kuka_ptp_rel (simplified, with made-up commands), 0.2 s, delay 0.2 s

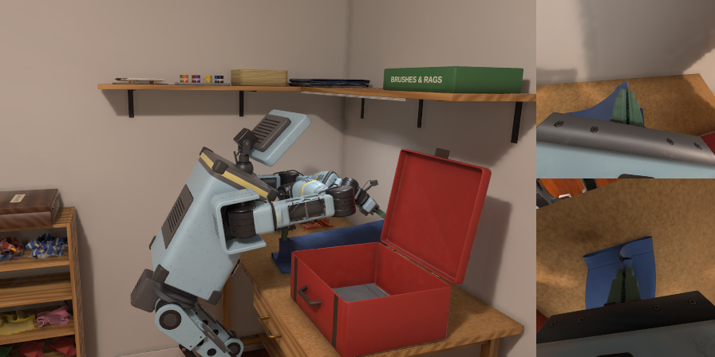R joints 128 7 -95 119 -92 70 -62, 320 87 134, 2 25 -97, 7 96 26, 3. L joints 117 11 -84 74 45 -58 56, 730 -21 218, 77 -25 -59, -30 -95 0, 2. Torso joints 374. Base. Camera -266 -1648 767, 28 94 -21, 96 -28 2

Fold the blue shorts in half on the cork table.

R: PTP_REL {A1 -1.45, A2 1.81, A3 -1.97, A4 1.85, A5 -2.69, A6 -0.95, A7 0.35}
R: GRIP(6.1)
L: PTP_REL {A1 -2.35, A2 -3.52, A3 -0.54, A4 -4.25, A5 -0.96, A6 1.66, A7 -0.63}
L: GRIP(0.0)
